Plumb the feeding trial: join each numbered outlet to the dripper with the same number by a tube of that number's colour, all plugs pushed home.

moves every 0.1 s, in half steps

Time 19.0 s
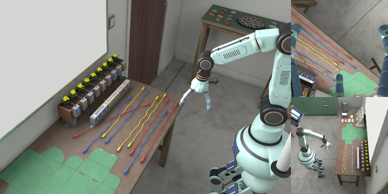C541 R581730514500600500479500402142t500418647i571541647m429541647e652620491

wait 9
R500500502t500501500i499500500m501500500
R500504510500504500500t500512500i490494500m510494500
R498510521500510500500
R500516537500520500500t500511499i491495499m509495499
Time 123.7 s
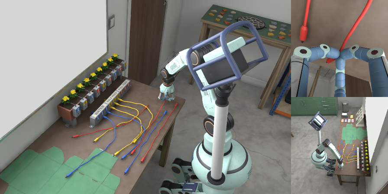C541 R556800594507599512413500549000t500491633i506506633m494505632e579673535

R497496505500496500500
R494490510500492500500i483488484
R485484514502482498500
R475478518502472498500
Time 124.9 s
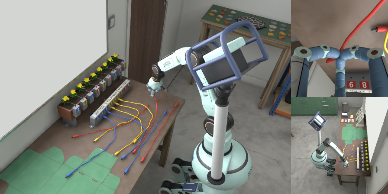C541 R531792598491597521408500461000t500491634i506506633m494505632e576673533

R445504492505442505500
R447506491505444505500
R444506490505444505500m513490487
R444506490503442505500
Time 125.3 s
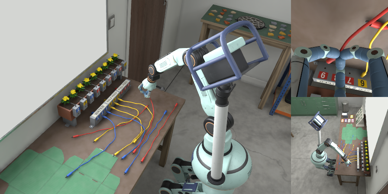C541 R518793596479596519432500426000t500492634i506506633m494505632e574675533

R443510490503444505500
R439514491503448505500t500516488i482487483m514490486
R436518490503458503500t500515488
R434520490501470504500
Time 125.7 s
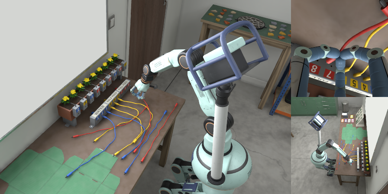C541 R505797593471595512462500408000t500492634i506506633m494505632e569679537

R441520493501482504500i483487484m513490487
R452518496500490502500i482487483m514490486
R467512497i483487484m513490487
R481508498
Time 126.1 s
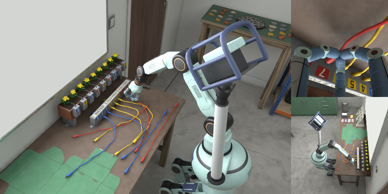C541 R495800592470595510468500405000t500492634i506506633m494505632e563685539

R492504500
hold
hold
hold
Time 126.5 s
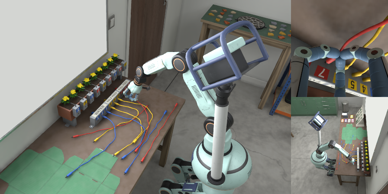C541 R495801592470595510468500405000t500492634i506506633m494505632e562685539

R498502502
R497504505500498498500
R493504504
R490504502
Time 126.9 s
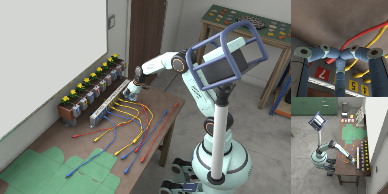C541 R494801593470595510469500405000t500492634i506506633m495505632e562686540

R490504500
R492506500
R492506502500500502500
R492504502
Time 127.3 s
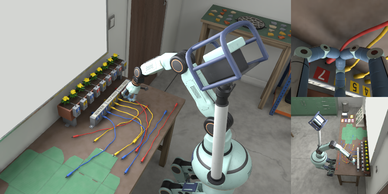C541 R492803593470595510469500405000t500492634i506506633m495505632e560688541

R493500504503500503500
R491498504503500505500
R489498505504500507500t500516487i481487482m515489485
R489498507503500505500t500518485i479485478m518488481
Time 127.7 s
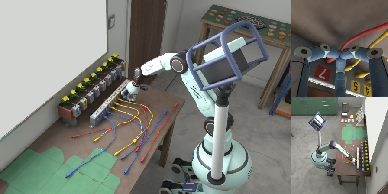C541 R490802594466593512469501405000t500492634i506506633m495505632e560688541

R487498507503500505500t500521482i476483473m520486477
R485500507504500507500t500523479i474482469m522485473
R484498510504500507500t500524476i472481464m524483468
R482498512503500505500t500526474i470480460m526482465
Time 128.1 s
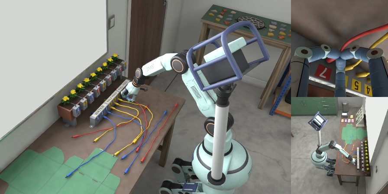C541 R490803594463592513469501405000t500493633i506506633m495506632e561688541

hold
hold
hold
R497500503500500500500
R502502500t500518482i478484473m519486476
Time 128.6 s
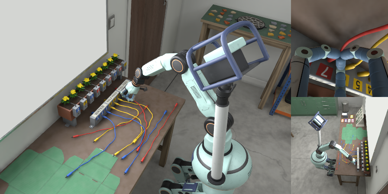C541 R489802595462592514469501405000t500493633i506507633m495506632e561688541

R503502497t500500495i496494491m503496493
R503500497t500488499i511503499m489504500
R505498497t500486499i514505500m486506501
R509494496t500486501i516507502
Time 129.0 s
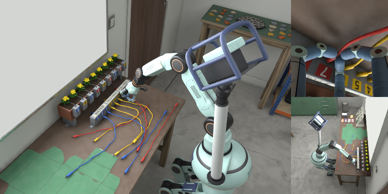C541 R490802594462592514469501405014t500483632i512507631m488507631e561687540

R517486494500502498500t500494501i509504502m493503502
R526476488500508498500t500499501i502501501m498501501
R543466482498518498500t500502500
R559460479497530497500i498499500
